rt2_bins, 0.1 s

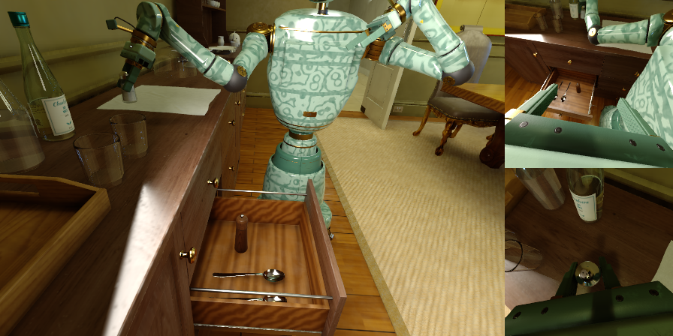R 528 -621 651, 38 -39 -84, -71 -71 1, 37. L 331 83 778, 15 -77 -63, -99 -7 -15, 110. Camera 1293 -225 833, -87 -1 -49, -4 100 4

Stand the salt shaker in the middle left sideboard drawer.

0 135 145 132 126 128 126 255 128 128 128 128 128 128 0
